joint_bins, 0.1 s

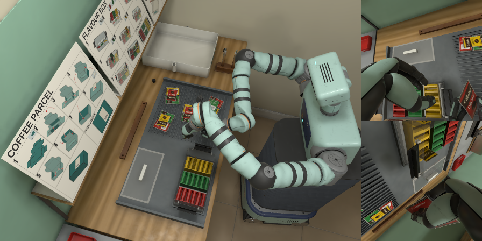R joints 114 30 -88 103 79 -104 46, 566 12 178, 64 -62 -45, 48 78 -39, 0, tips 12 31 104, 18 41 105, 3 44 105. L joints 115 47 -72 69 133 -113 110, 613 93 279, -37 -31 -87, -83 -31 46, 22, tips 12 -22 104, 17 -56 105, 3 -57 105. Torso joints 154. Base. Camera 655 699 1343, 1 -52 -85, -100 -7 2

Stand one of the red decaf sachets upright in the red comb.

134 118 119 121 126 110 134 0 128 128 128 128 128 128 128 128 128 133 123 124 117 140 121 139 70 128 128 128 128 128 128 128 128 128 128 128 128 128
